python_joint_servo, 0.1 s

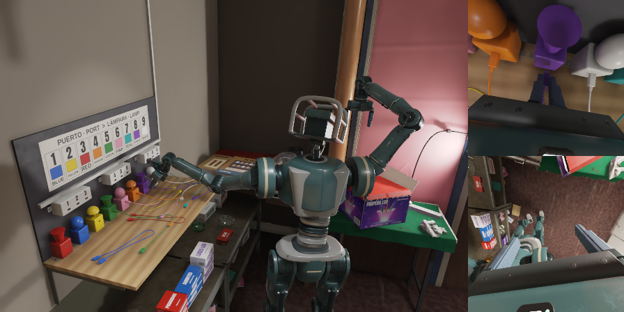R joints 2 143 34 90 -31 111 -152, 303 -286 415, 0 0 -100, 0 -100 0, 110. L joints 55 33 58 65 -32 -81 -6, 385 789 52, 20 53 -82, 94 -35 0, 12. Torso joints 498. Base. Camera -1227 399 827, 94 -4 -35, -4 -100 0
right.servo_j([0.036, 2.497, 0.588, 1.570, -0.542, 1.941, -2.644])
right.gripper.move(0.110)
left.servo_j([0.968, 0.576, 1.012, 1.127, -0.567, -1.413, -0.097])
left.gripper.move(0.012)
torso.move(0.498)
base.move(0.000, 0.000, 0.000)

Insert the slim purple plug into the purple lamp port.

left.servo_j([0.978, 0.593, 1.009, 1.094, -0.565, -1.396, -0.092])
left.gripper.move(0.000)
